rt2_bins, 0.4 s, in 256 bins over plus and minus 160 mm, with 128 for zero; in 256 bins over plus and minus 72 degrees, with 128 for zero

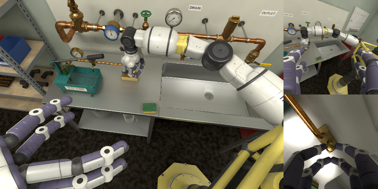R 942 -139 89, 3 -10 -100, 16 -98 10, 28, tips 28 -27 233, 29 27 234, -29 10 228, -29 -10 228. L 522 324 589, 7 -91 -41, -95 -18 24, 202, tips 29 117 235, 29 -117 234, -29 -117 234, -29 117 234. Camera 339 297 965, 40 -34 -85, -64 -77 1

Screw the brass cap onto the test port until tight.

0 129 137 128 128 126 87 238 128 117 133 128 143 135 128 134 131 128 121 131 128 128 128 128 128 128 0 128 128 128 128 128 128 128 128 128 128 128 128
